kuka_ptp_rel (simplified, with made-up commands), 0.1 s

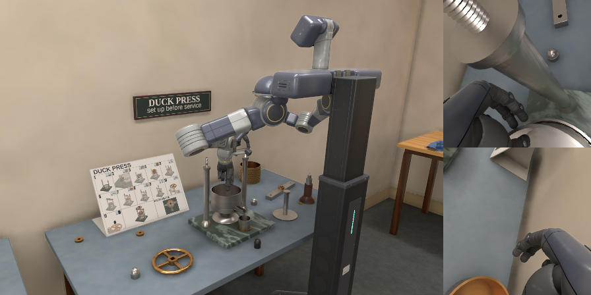R joints 22 62 -58 50 71 -79 -58, 598 -140 188, -5 -18 -98, 25 95 -19, 64, tips 15 7 125, 23 87 126, 6 86 125, -10 40 66, -22 39 60. L joints 68 70 -121 116 52 -52 15, 338 176 138, -19 19 -96, -67 69 27, 15, tips 15 -32 124, 25 -62 125, 6 -62 125, -10 -41 58, -22 -41 53. Torso joints 656. Base. Camera -729 1088 740, 74 -61 -28, -63 -78 2

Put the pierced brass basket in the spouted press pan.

R: GRIP(64.2)
L: PTP_REL {A1 -0.06, A2 1.38, A3 1.69, A4 1.37, A5 1.81, A6 -1.17, A7 0.09}
L: GRIP(22.5)
L: SET_little({little_x 1.2, little_y 2.0, little_z 2.4})
